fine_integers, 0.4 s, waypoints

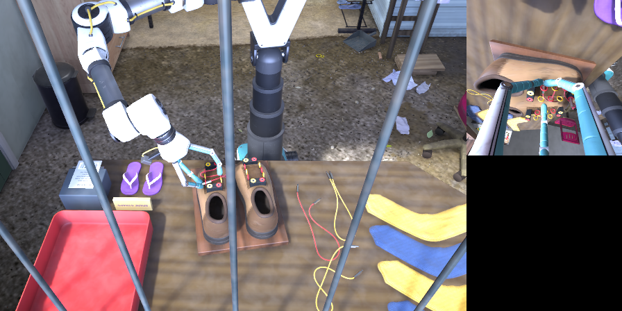R 515 -308 916, 2 37 -93, -95 31 10, 36, tips 0 -9 200, 4 3 199, -52 30 199. Base. Camera 1298 -305 1835, -69 8 -72, 14 99 -2
51501,-30796,91606,-16697,23369,4234,3646,0,-883,20034,435,336,19934,-5164,2967,19927,0,0,0

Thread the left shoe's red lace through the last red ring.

51518,-30971,91523,-16811,23137,4627,3249,0,-605,19952,62,-126,19785,-5189,2993,19926,2,7,0
